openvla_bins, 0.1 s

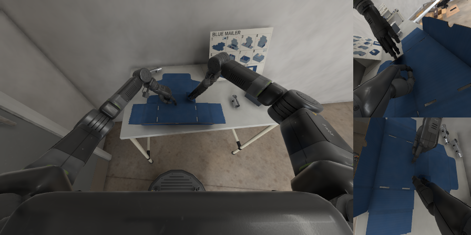R 169 -100 674, 41 67 62, -76 -12 64, 31, tips 55 104 74, 26 140 101, 11 159 95, -17 143 100, -40 123 85. L -69 -90 741, -3 54 84, -100 6 -7, 0, tips 33 -78 95, 28 -110 121, 5 -40 64, -10 -38 58, -22 -38 54. Base. Head 0 55. Camera 588, 0 -54 -84

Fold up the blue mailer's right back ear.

126 132 134 128 128 128 83 128 128 128 128 129 126 128 128 129 128 128 128 128 128 128 128 128 128 128 128 128 0 128 128 128 128 128 128 128 128 128 128 128 128 128 128 128 128 128 128 128 128
